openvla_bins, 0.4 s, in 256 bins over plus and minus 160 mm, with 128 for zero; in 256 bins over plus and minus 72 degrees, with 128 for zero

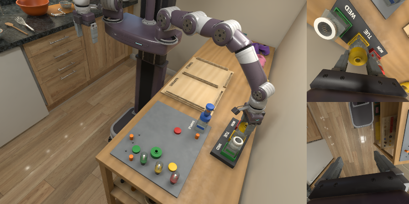R -336 -331 931, -10 71 70, 85 43 -31, 94. L 439 120 871, 5 72 69, 3 -70 72, 52. Base. Camera 1641, 10 -71 -69

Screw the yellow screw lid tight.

128 128 128 128 128 128 255 128 128 128 121 178 176 125 128 128 128
